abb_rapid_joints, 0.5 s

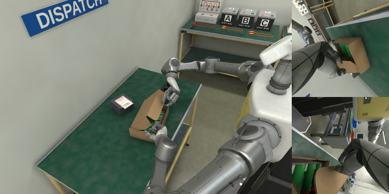R joints 50 47 -45 99 -62 72 56, 514 -34 190, 31 66 -69, -91 42 0, 6, tips 16 34 134, 17 67 135, 7 47 80, -11 44 71. L joints 59 80 -96 130 -45 -19 26, 526 161 144, 93 -18 -33, 28 93 26, 8, tips 16 -34 135, 17 -68 136, 7 -47 80, -11 -43 72. Torso joints 718. Base. Camera 208 726 939, 38 -66 -65, -88 -48 -3
T_ROB_R: MoveAbsJ [49.5,46.9,-44.7,98.9,-62.5,71.7,55.5], vmax, fine, tool0;
T_ROB_R: g_MoveTo 6.3;
T_ROB_R: Set_thumb [15.8,34.1,134.1];
T_ROB_R: Set_index [16.8,66.5,135.2];
T_ROB_R: Set_middle [7.2,46.7,80.0];
T_ROB_R: Set_ring [-10.8,43.6,71.3];
T_ROB_L: MoveAbsJ [58.7,79.8,-96.3,130.5,-45.1,-19.3,25.9], vmax, fine, tool0;
T_ROB_L: g_MoveTo 7.6;
T_ROB_L: Set_thumb [15.7,-33.8,134.7];
T_ROB_L: Set_index [16.6,-68.0,135.7];
T_ROB_L: Set_middle [6.5,-47.1,80.2];
T_ROB_L: Set_ring [-10.6,-43.1,71.5];
Set_torso [718.1];
Set_base [0.0,0.0,0.0];

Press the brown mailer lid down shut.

T_ROB_R: MoveAbsJ [48.7,46.6,-44.9,98.3,-63.2,70.4,55.8], vmax, fine, tool0;
T_ROB_R: g_MoveTo 12.1;
T_ROB_R: Set_thumb [15.1,28.8,135.1];
T_ROB_R: Set_index [16.8,66.3,135.2];
T_ROB_R: Set_middle [7.1,46.7,79.7];
T_ROB_R: Set_ring [-10.8,43.6,70.6];
T_ROB_L: MoveAbsJ [51.2,84.0,-71.3,113.3,-33.1,27.4,37.4], vmax, fine, tool0;
T_ROB_L: Set_thumb [15.4,-33.5,134.9];
T_ROB_L: Set_index [16.4,-67.9,135.7];
T_ROB_L: Set_middle [6.4,-47.2,80.1];
T_ROB_L: Set_ring [-10.6,-43.1,71.6];
Set_torso [721.7];
Set_base [-0.1,0.0,0.0];
